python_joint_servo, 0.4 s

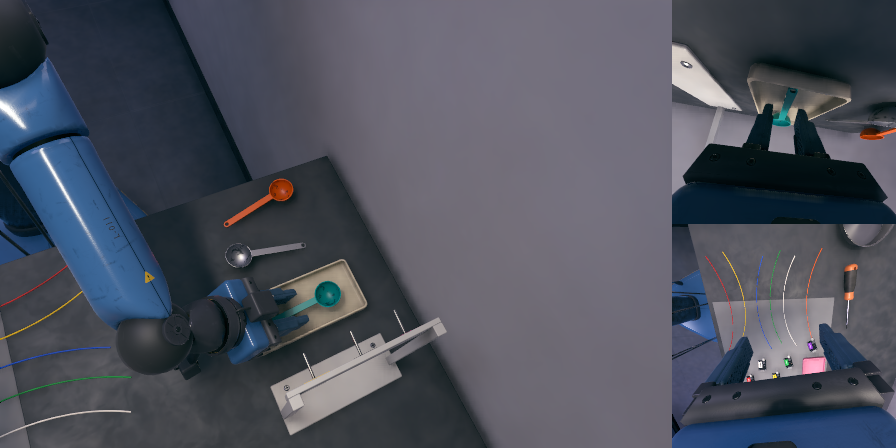R joints -33 20 98 5 -108 110, 483 71 246, 9 16 -98, 96 25 13, 94. L joints 14 18 48 -51 -69 105, 469 480 27, -8 73 -68, -99 -13 -1, 32. Torso joints 815. Base. Camera 619 393 682, -36 27 -89, 34 93 15
right.servo_j([-0.579, 0.351, 1.708, 0.091, -1.892, 1.917])
right.gripper.move(0.094)
left.servo_j([0.244, 0.309, 0.838, -0.899, -1.198, 1.831])
left.gripper.move(0.032)
torso.move(0.815)
base.move(0.000, 0.000, 0.000)

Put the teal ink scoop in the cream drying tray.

right.servo_j([-0.579, 0.349, 1.712, 0.091, -1.894, 1.918])
left.servo_j([0.227, 0.193, 1.111, -0.874, -1.248, 1.697])
